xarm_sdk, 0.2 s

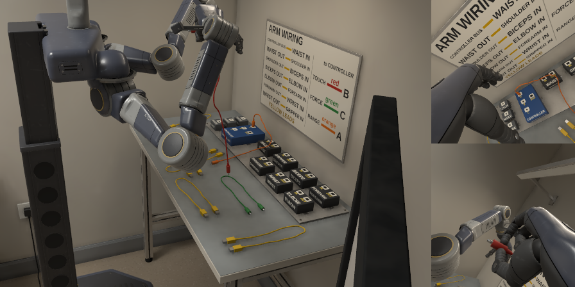R 350 -136 1362, 11 76 -64, 16 62 77, 2, tips 19 33 107, 19 55 109, 7 45 62, -10 43 55, -22 42 50. L 575 159 1214, 0 0 -100, -100 0 0, 96, tips 15 12 123, 21 -106 124, 4 -106 125, -13 -107 122, -28 -104 102. Base. Camera -118 -1380 1637, 36 83 -43, 92 -38 3
right.set_servo_cartesian([349.8, -136.4, 1362.1, 129.8, -3.2, 169.0])
right.set_gripper_position(15)
right.move_thumb(19.0, 33.2, 107.1)
right.move_index(19.0, 54.8, 108.5)
right.move_middle(6.6, 44.8, 61.9)
right.move_ring(-9.8, 43.4, 55.0)
right.move_little(-21.9, 42.2, 50.1)
left.set_servo_cartesian([574.9, 158.9, 1214.2, 179.9, 0.1, -90.0])
left.set_gripper_position(850)
left.move_thumb(15.1, 12.0, 123.1)
left.move_index(21.1, -105.6, 124.2)
left.move_middle(4.0, -106.2, 125.3)
left.move_ring(-12.5, -106.9, 121.5)
left.move_little(-28.1, -104.4, 102.2)
base.move(0.0, 0.0, 0.0)

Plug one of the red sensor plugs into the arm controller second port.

right.set_servo_cartesian([349.7, -136.5, 1362.1, 129.8, -3.2, 169.0])
right.set_gripper_position(3)
right.move_thumb(19.5, 41.2, 103.2)
right.move_index(20.6, 44.0, 100.8)
right.move_middle(6.6, 44.9, 61.8)
right.move_ring(-9.9, 43.6, 54.6)
right.move_little(-21.2, 41.3, 50.8)
left.set_servo_cartesian([574.7, 158.9, 1214.3, 179.9, 0.1, -90.0])
base.move(-0.2, -0.1, 0.0)
